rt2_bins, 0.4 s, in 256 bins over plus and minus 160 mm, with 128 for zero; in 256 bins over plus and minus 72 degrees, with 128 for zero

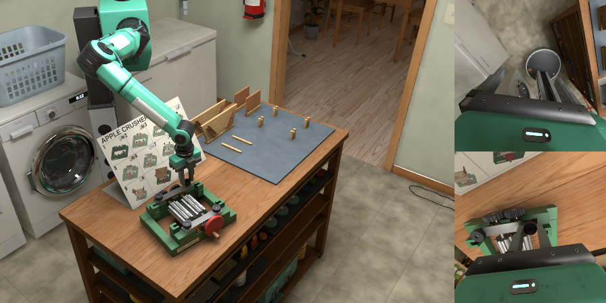R 200 -746 114, 0 0 -100, 90 45 0, 29. L 352 278 429, -1 0 -100, 0 -100 0, 110. Base. Camera 69 -2018 1138, 18 80 -58, 98 -22 0

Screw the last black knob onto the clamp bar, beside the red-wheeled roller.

0 128 128 128 128 128 40 215 128 128 128 128 128 128 0 128 128 128
